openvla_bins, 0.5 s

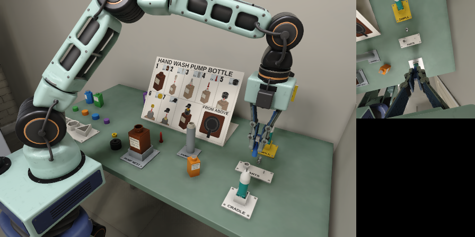R 209 64 601, 0 85 52, 85 28 -44, 9. Base. Camera 563, 0 -86 -51

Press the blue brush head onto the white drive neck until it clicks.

113 144 119 128 128 128 0 128 128 128
